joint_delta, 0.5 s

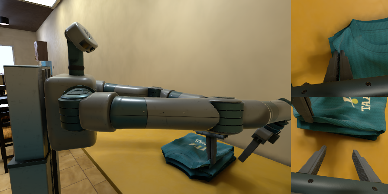R joints 93 30 -99 41 -61 91 -101, 763 -297 917, -14 36 -92, 93 37 0, 72. L joints 87 -14 -86 58 -95 84 -87, 626 -244 884, 3 -13 -99, -35 93 -14, 4. Torso joints 640. Base. Camera 109 -759 1293, 33 93 -18, 94 -33 3

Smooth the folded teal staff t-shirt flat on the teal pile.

L500511507515503495501501 B500500500
